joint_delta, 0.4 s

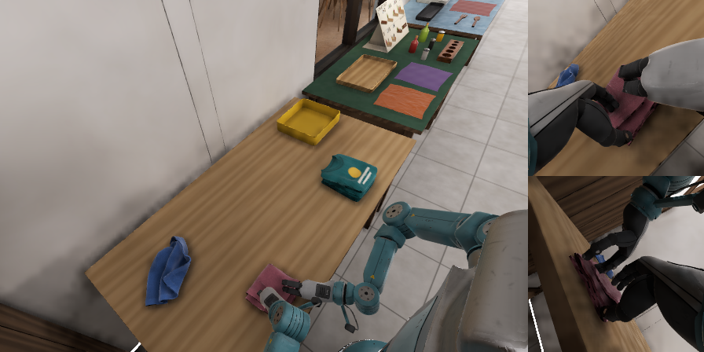R joints 52 25 -96 118 -37 -76 71, 446 10 836, 66 5 -75, 64 49 60, 46, tips 15 16 124, 21 77 125, 4 77 126. L joints 62 36 -74 119 32 -81 68, 456 87 834, -10 -5 -99, -98 18 9, 52, tips 15 -15 124, 21 -81 124, 4 -83 124. Torso joints 267. Base. Camera 290 262 1719, 45 -49 -75, -78 -62 -7

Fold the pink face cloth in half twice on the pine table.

R500500500498498501502501t501499500m500500500 L499499503508513480510498t500500500i500503501m500502501 B500500500
